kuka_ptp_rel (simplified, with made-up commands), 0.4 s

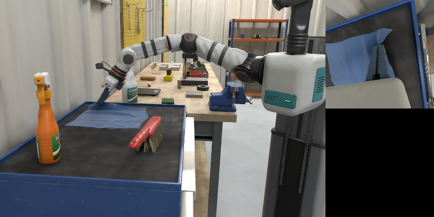R joints -41 123 52 -48 42 14, 509 -565 1003, 41 -35 -84, -67 -74 -3, 2. Torso joints 727. Camera 1052 485 1286, -62 -74 -26, -77 64 1

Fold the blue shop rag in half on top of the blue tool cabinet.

PTP_REL {A1 1.66, A2 4.06, A3 -0.54, A4 4.30, A5 2.66, A6 1.49}
GRIP(0.0)
